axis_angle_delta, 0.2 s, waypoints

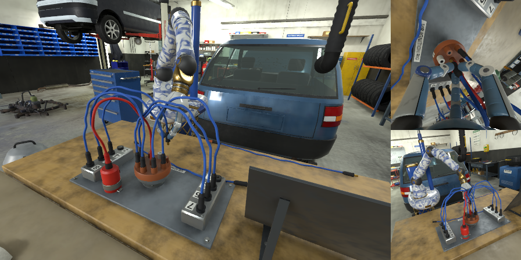R 540 336 176, 49 -1 -87, 86 -11 49, 11, tips 0 -13 144, 12 7 144, -13 7 145. Base. Camera 1000 639 432, -84 -37 -39, -42 91 3

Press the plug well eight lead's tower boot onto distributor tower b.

position: 0.8 0.0 -1.6; rotation: -0.34 -0.75 0.57 0.7; gripper: 0.0; thumb: 0.0 0.7 -0.4; index: -1.5 -0.5 -0.8; middle: 1.7 -0.5 -0.9
base: 0.0 0.0 0.0
